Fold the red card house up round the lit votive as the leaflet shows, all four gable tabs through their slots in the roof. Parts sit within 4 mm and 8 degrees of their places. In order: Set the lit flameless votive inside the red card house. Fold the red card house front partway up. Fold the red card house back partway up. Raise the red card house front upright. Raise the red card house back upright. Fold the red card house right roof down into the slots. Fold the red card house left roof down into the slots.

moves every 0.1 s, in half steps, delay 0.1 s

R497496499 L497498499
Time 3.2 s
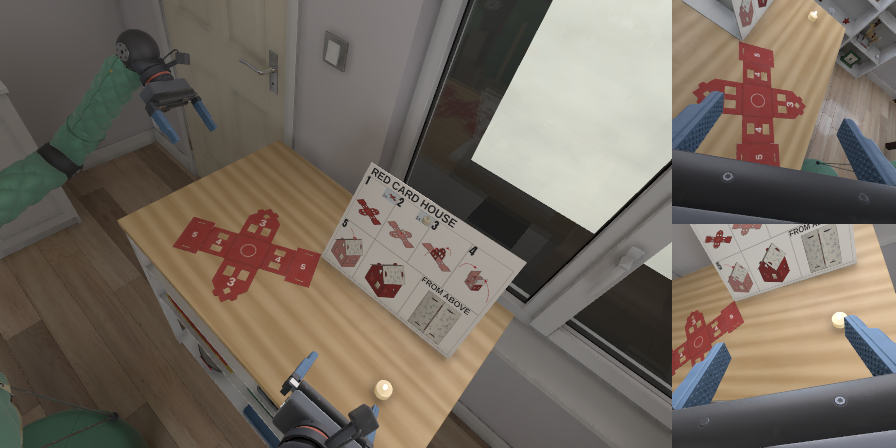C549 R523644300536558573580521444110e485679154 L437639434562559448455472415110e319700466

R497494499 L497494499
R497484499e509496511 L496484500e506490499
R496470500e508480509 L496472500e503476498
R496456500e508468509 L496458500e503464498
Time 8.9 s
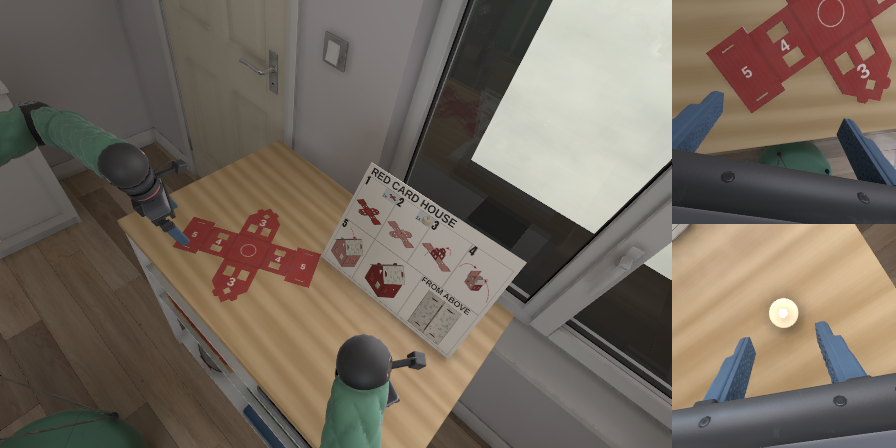C549 R550694315533593515541500409059e499673189 L428681400527595514547500412110e318667465

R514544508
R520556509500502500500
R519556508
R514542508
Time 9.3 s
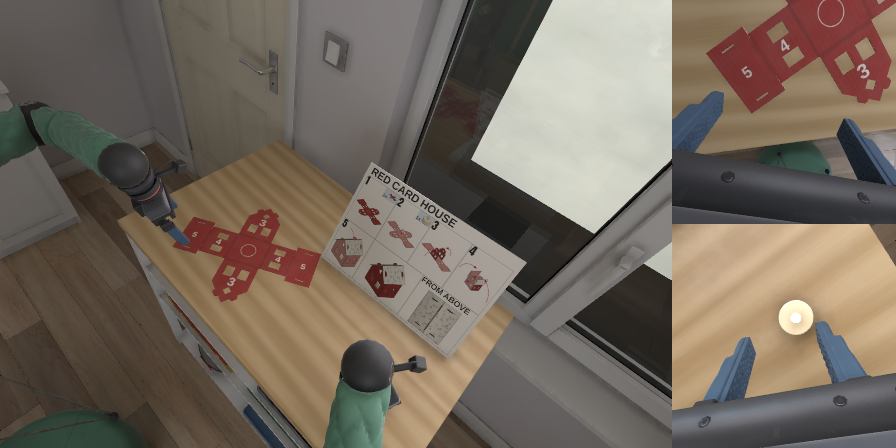C549 R553703316533593515541500409059e498676190 L428681400527595514547500412110e318667465

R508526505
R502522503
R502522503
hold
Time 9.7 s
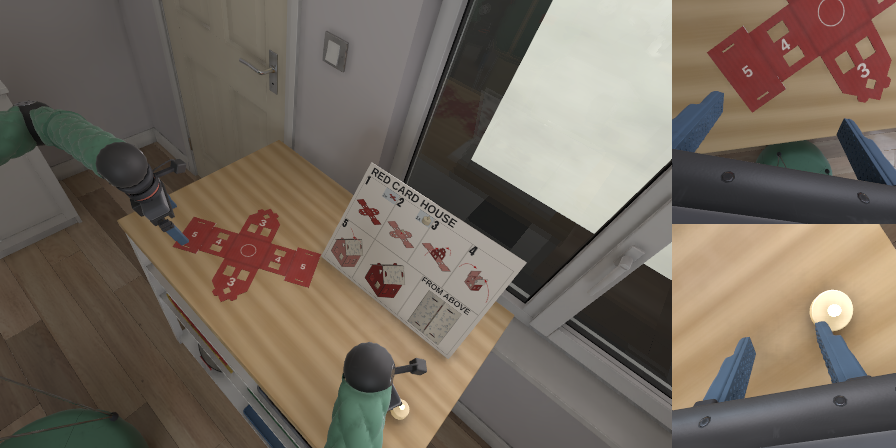C549 R555707317534593513540498408059e498678192 L428681400527595514547500412110e318667465

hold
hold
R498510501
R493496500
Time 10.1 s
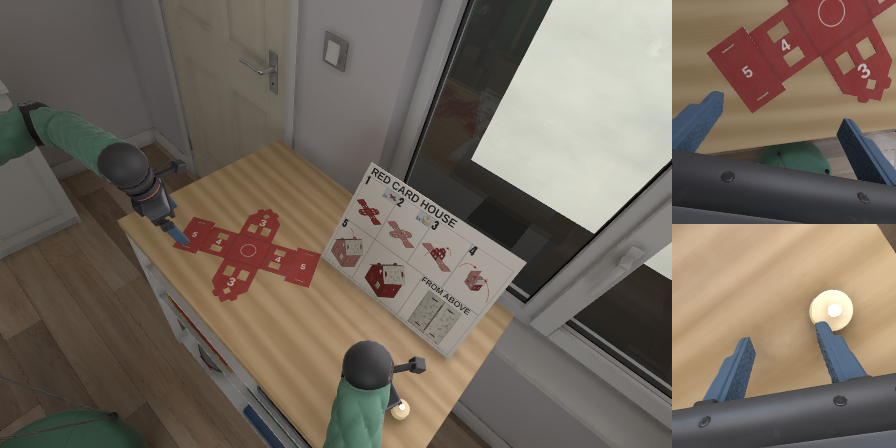C549 R556707317535593512539497408059e498678192 L428681400527595514547500412110e318667464

R485474498
R480452491
R489446481503502501500
R503460470
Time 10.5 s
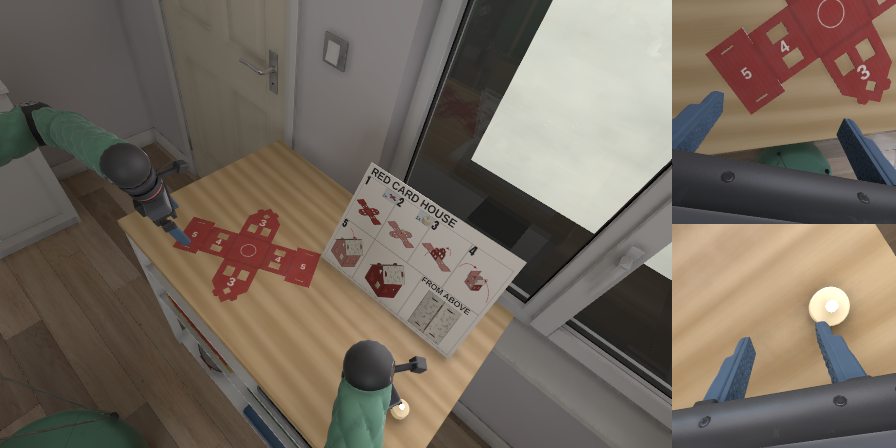C549 R554703317533593514540499408059e498677191 L429682400527595514547500412110e318667465

R522486463500506500500
R536510460500508500500
R536530471502506499500
R528538485502504499500e497508502
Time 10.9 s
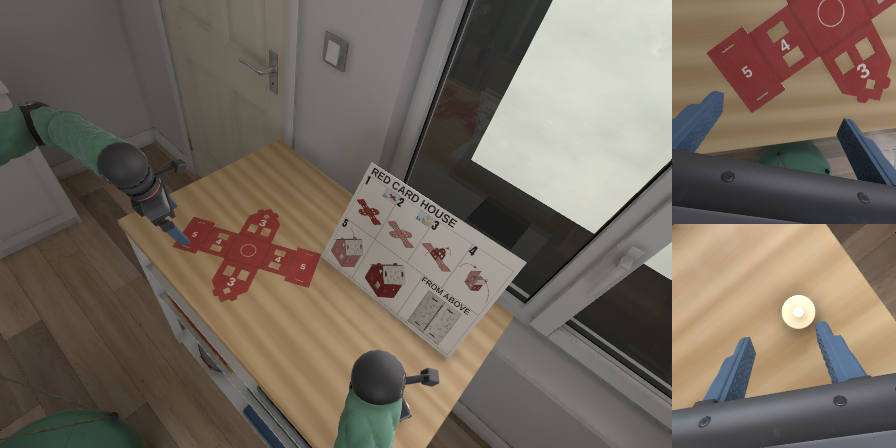C549 R558700309534593513536499407059e497673186 L428681400527595514547500412110e318667465

R520538498
R513530502
R507522503
R503510501
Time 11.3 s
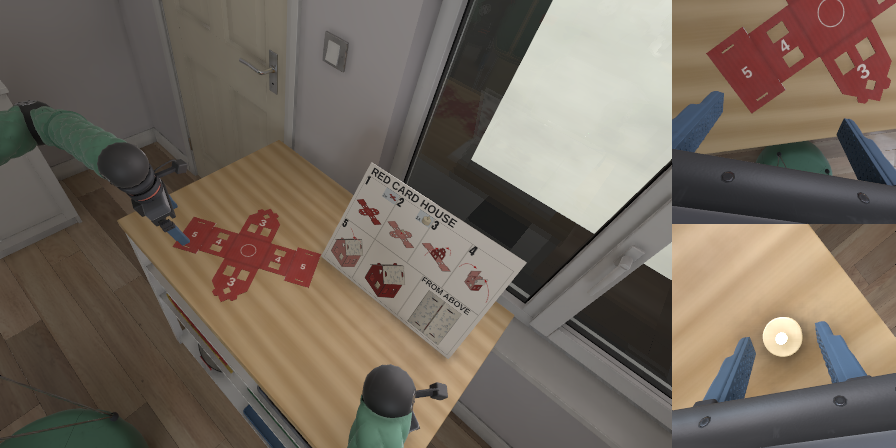C549 R564709308534593513535500406059e496675185 L428681400527595514547500412110e318667465

hold
hold
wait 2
R498496501
R499496503
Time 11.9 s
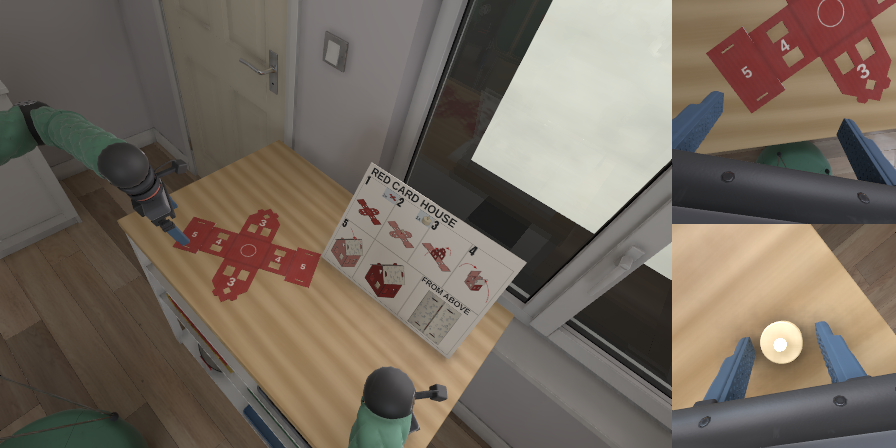C549 R564710308534593513535500406059e496675185 L428681400527595514547500412110e318667465

hold
hold
hold
R496496500500500500494
hold
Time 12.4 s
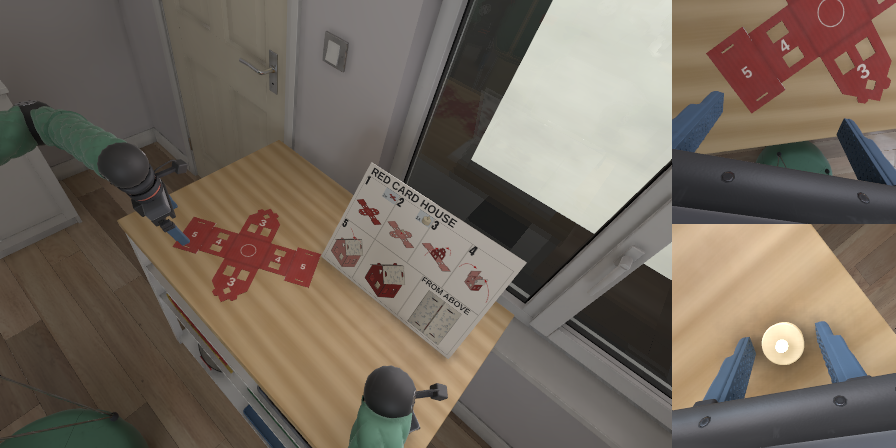C549 R564710308534593513535500406059e496675186 L428681400527595514547500412110e318667465

hold
R497496499500500500494
hold
R498496501500500500494
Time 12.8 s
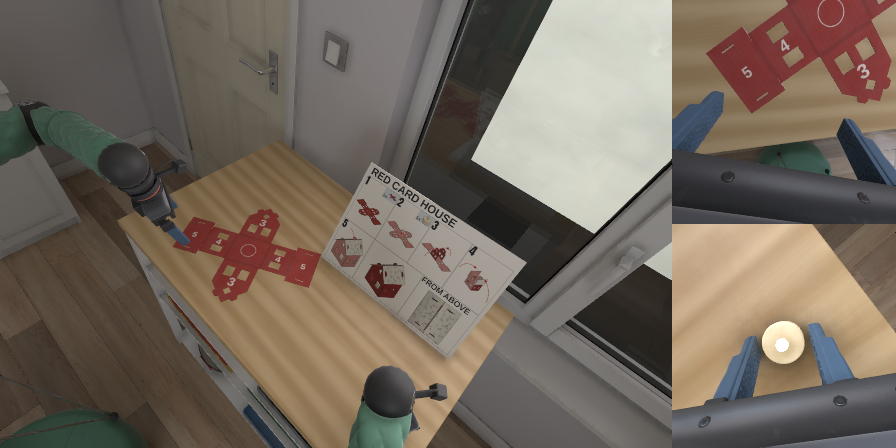C549 R564710308534593513535500406047e496675186 L428681400527595514547500412110e318667465

R498496501
R497496499500500500494
R497496499
R497496499499500498494
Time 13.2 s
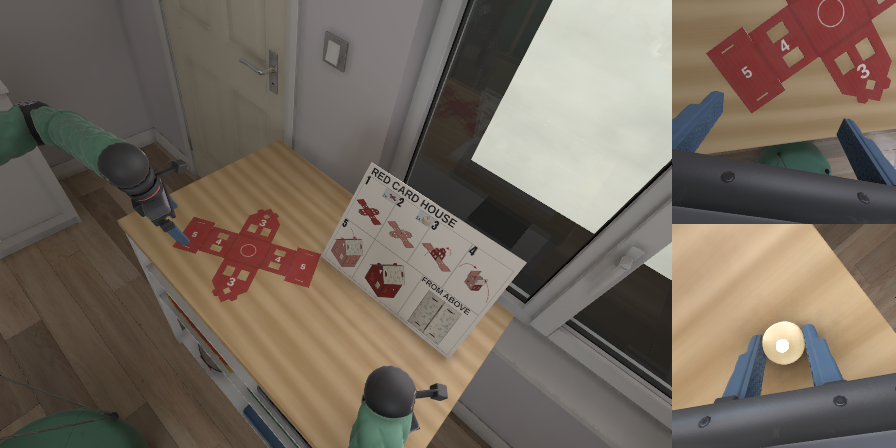C549 R564710308534593513535500406036e496675186 L428681400527595514547500412110e318667465

hold
R498496501500500500500
R498492501
R497486502
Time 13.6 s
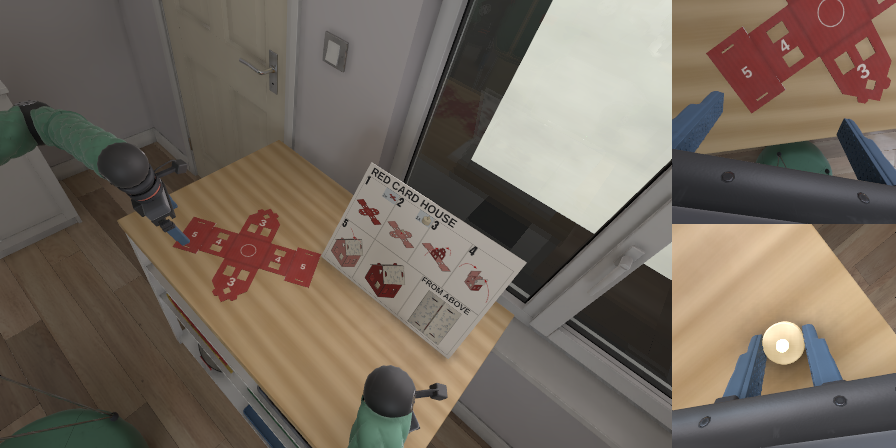C549 R564710308534593513535500406035e496676186 L428681400527595514547500412110e318667465

R491472508
R479460520
R465454535500498500500
R451458550500492500500
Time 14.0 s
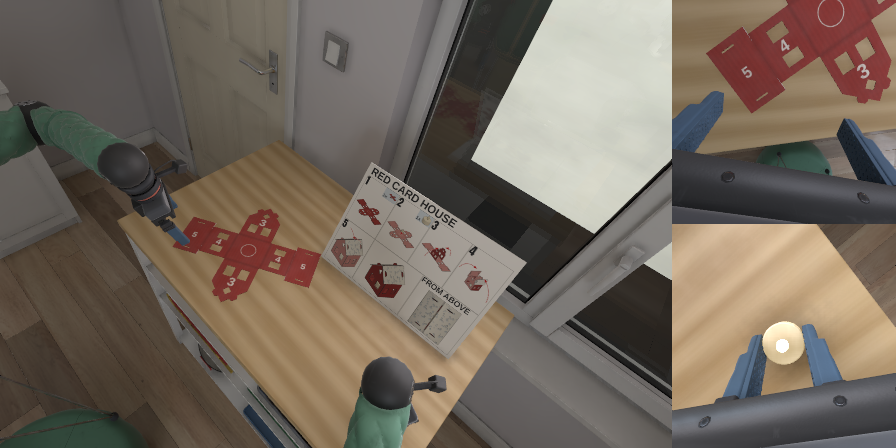C549 R562705311534593513535500406035e497675187 L428681400527595514547500412110e318667465

R442466563500484500500
R439480565500476500500
R436488568500468500500
R435494567500464500500
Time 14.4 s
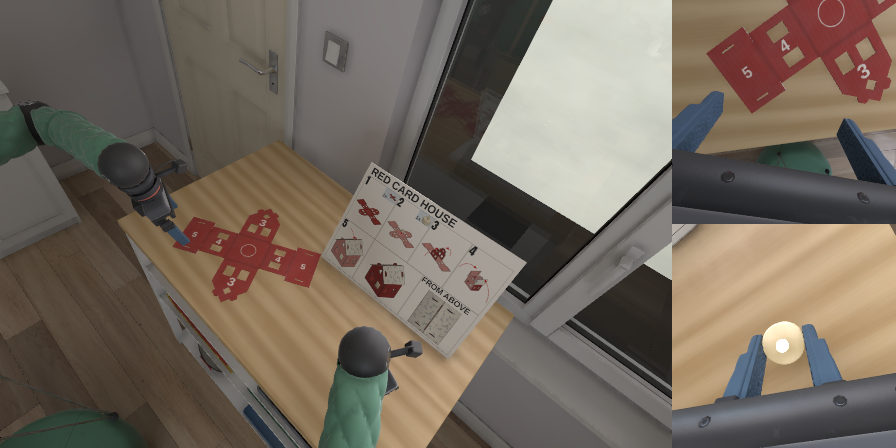C549 R549699324532593517548500412035e500676195 L428681400527595514547500412110e318667465

R435496567500464500500
R437496566500464500500
R435496567501464502500
R437496566501464502500
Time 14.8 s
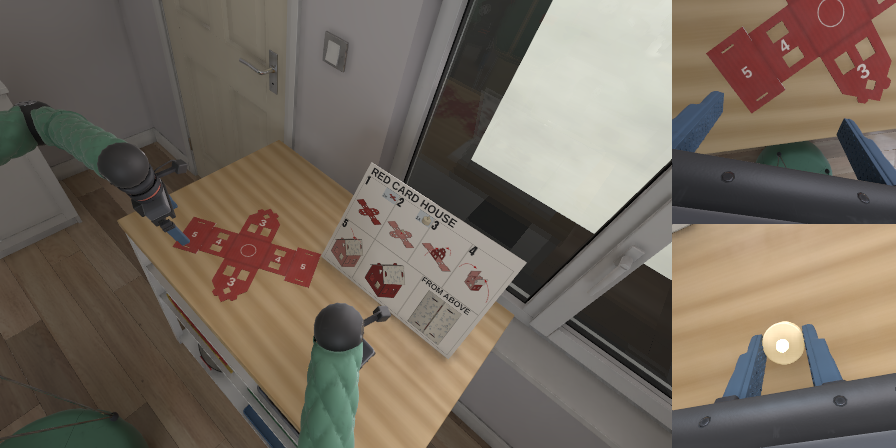C549 R534699340525593526572500431035e502680205 L428681400527595514547500412110e318667465

R437496566500464500500
R436496564500466500500
R432496566502464499500
R435496567502464499500
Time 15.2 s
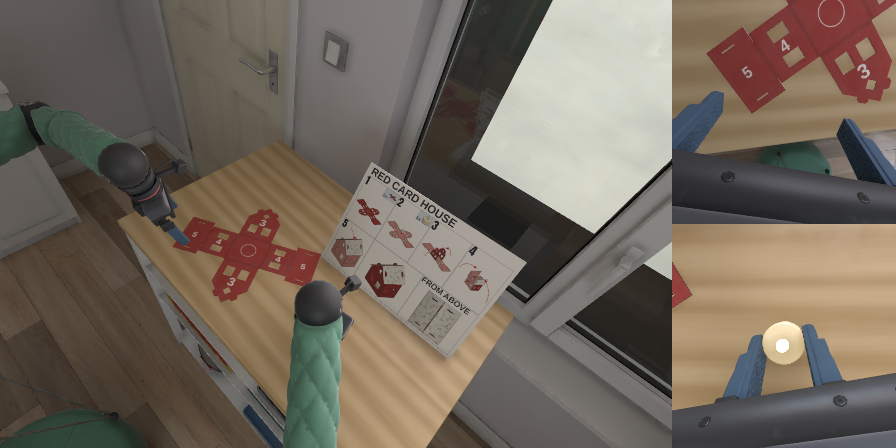C549 R522699352518593531586500449035e503682213 L428681400527595514547500412110e318667465

R434498565500464500500
R434496565501464502500
R436496564501464502500
R436496564500464500500
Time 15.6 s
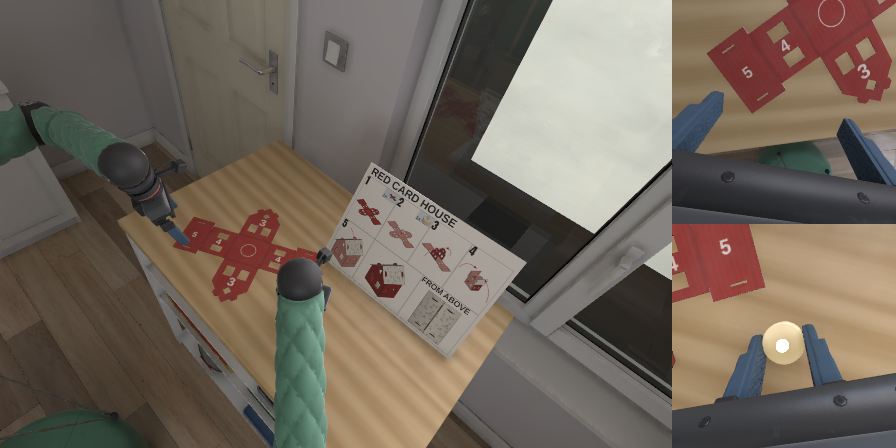C549 R508699367509593535597500474035e504684225 L428681401527595514547500412110e318667465

R436496564500464500500
R436496564500464500500
R435496562500464500500
R433496563503464501500
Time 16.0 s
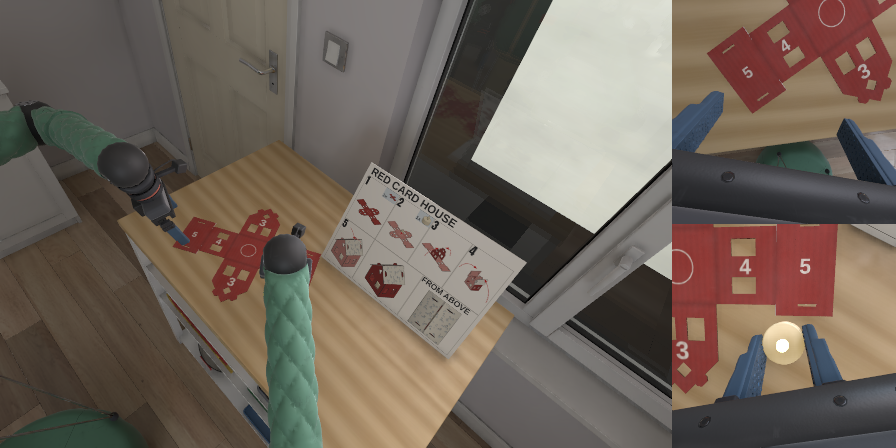C549 R494699381500593536600500501035e504685239 L428681401527595514547500412110e318667465

R436498561503464501500
R436496561500464500500
R437498559500468500500
R439504558500474500500
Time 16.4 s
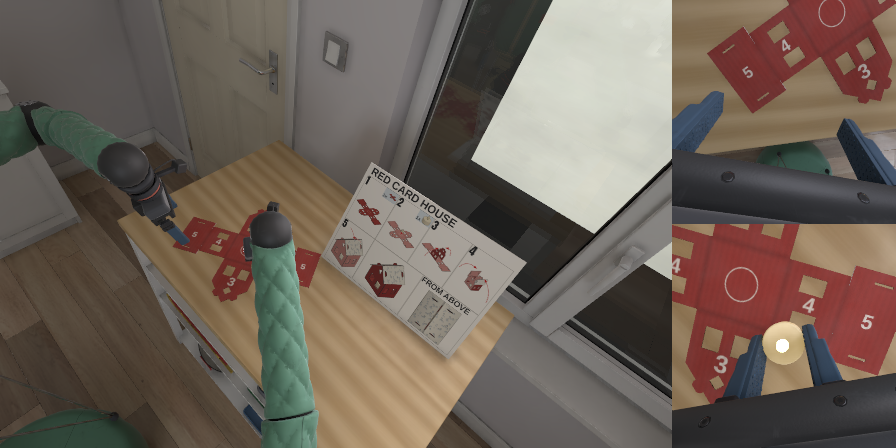C549 R480699394490593535596500528035e503686254 L428681401527595514547500412110e318667465

R446510553500482500500
R452516548500490500500
R465518535503496501500
R474514523
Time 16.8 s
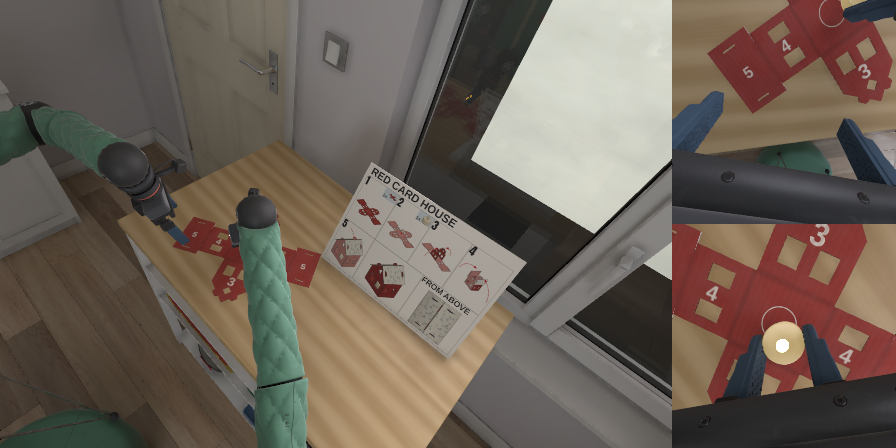C549 R469702406486593533592500539035e500687268 L428681401527595514547499412110e318667465

R486506511
R495500503
hold
hold
hold
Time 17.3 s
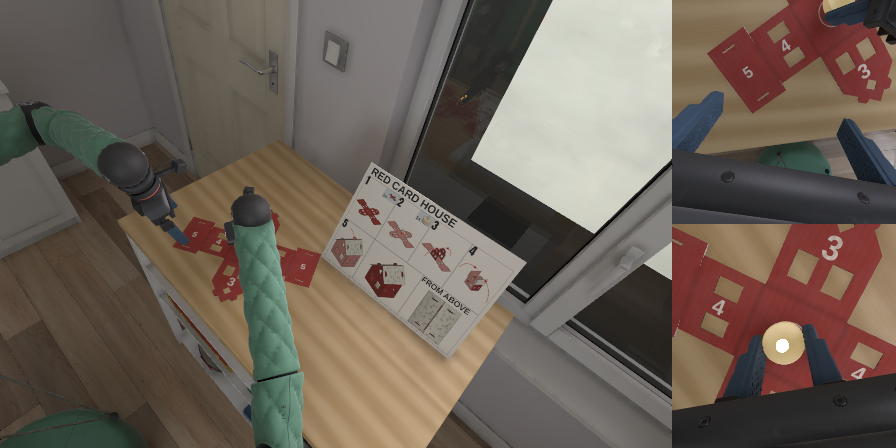C549 R467704408486593534592500539035e499688271 L428681401527595514547500412110e318667465

hold
hold
R501496495
hold
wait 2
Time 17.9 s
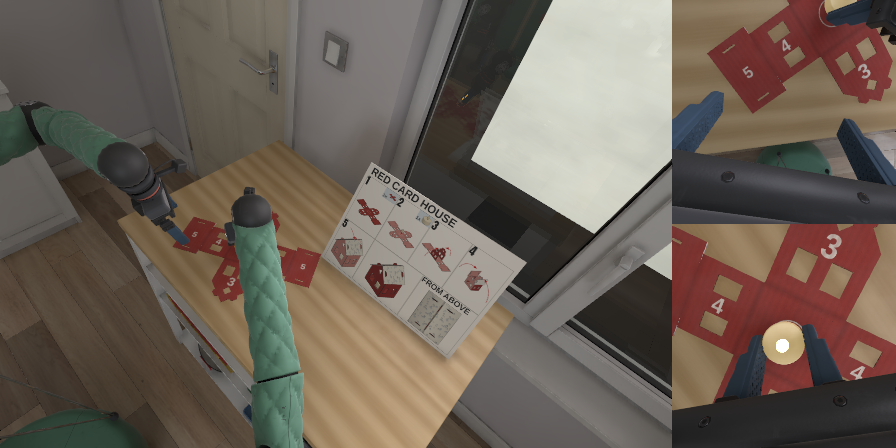C549 R467704408486593534592500539035e499688271 L428681401527595514547500412110e318667465

R500504496
R500510496
R501518495
R502520496
R501518497
